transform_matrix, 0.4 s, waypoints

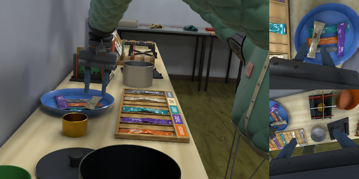R 613 -293 310, 0 0 -100, 0 -100 0, 110. L 644 -3 55, 7 2 -100, 99 -12 7, 41. Camera 579 915 328, -6 -96 -28, -100 4 6
right matrix: 1.000 0.000 -0.002 0.613 0.000 -1.000 0.001 -0.293 -0.002 -0.001 -1.000 0.310; gripper: 0.110
left matrix: 0.123 0.990 0.072 0.644 0.992 -0.125 0.025 -0.003 0.033 0.068 -0.997 0.055; gripper: 0.041

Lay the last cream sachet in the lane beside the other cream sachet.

right matrix: 1.000 0.000 -0.003 0.613 0.000 -1.000 0.001 -0.293 -0.003 -0.001 -1.000 0.310
left matrix: 0.123 0.989 0.080 0.645 0.992 -0.125 0.024 -0.001 0.034 0.076 -0.997 0.025
